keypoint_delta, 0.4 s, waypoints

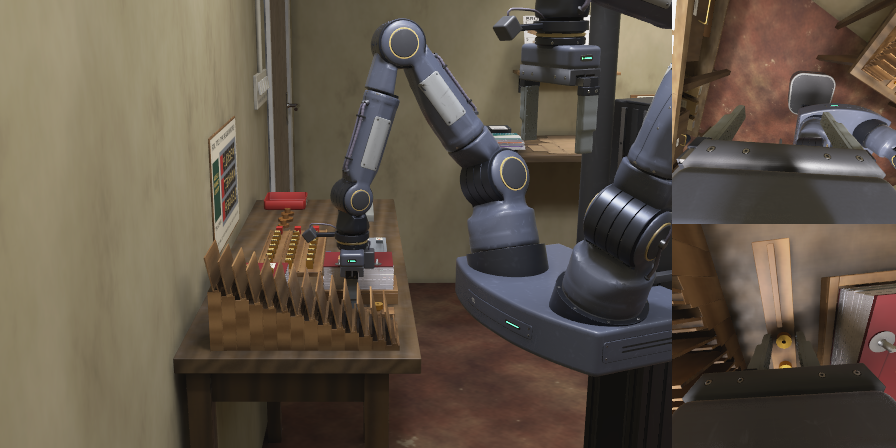R 27 595 1637, 0 100 0, 3 0 100, 34. L 290 175 1115, 0 100 0, -37 0 93, 110. Base. Camera 619, 0 25 97, 100 1 0

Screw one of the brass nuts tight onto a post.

R500500500502499534499499466 B500500500
